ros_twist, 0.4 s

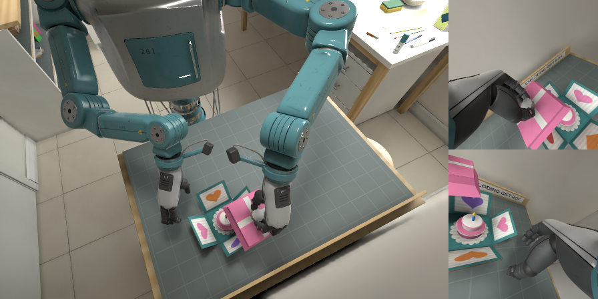R 568 20 64, 0 9 -100, 92 -39 -3, 64, tips 15 7 125, 21 86 125, 4 86 125. L 644 206 138, -11 -26 -96, -97 -19 16, 20, tips 15 -25 125, 21 -61 126, 3 -60 126. Base. Camera 786 135 695, -51 2 -86, 11 99 -4

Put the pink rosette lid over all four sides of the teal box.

right_twist: {linear: {x: 0.000, y: 0.000, z: 0.000}, angular: {x: 0.00, y: 0.00, z: 0.00}}
right_gripper: {position: 0.064}
right_thumb: {thumb_x: 0.000, thumb_y: 0.000, thumb_z: 0.000}
right_index: {index_x: 0.000, index_y: 0.000, index_z: 0.000}
right_middle: {middle_x: 0.000, middle_y: 0.000, middle_z: 0.000}
left_twist: {linear: {x: 0.001, y: -0.006, z: -0.013}, angular: {x: -0.03, y: -0.01, z: -0.02}}
left_gripper: {position: 0.006}
left_thumb: {thumb_x: 0.000, thumb_y: 0.000, thumb_z: 0.000}
left_index: {index_x: 0.000, index_y: 0.000, index_z: 0.000}
left_middle: {middle_x: 0.000, middle_y: 0.000, middle_z: 0.000}
cmd_vel: {linear: {x: 0.000, y: 0.000}, angular: {z: 0.000}}
